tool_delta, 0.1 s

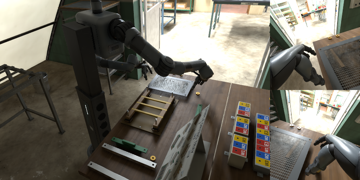R 395 825 1221, -32 93 18, 55 3 84, 58, tips 17 -5 124, 28 96 125, 6 44 75, -13 40 67. L 56 825 1396, 34 93 -16, -37 -3 -93, 58, tips 17 5 123, 28 -97 125, 6 -44 75, -13 -41 67. Base. Camera 893, -4 57 82, 100 6 0

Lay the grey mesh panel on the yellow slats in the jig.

R499499505500500500501t500500500i501500500m500500500r500500500 L499500505500500500501t500500500i500500500m500500500r500500500 B500500500
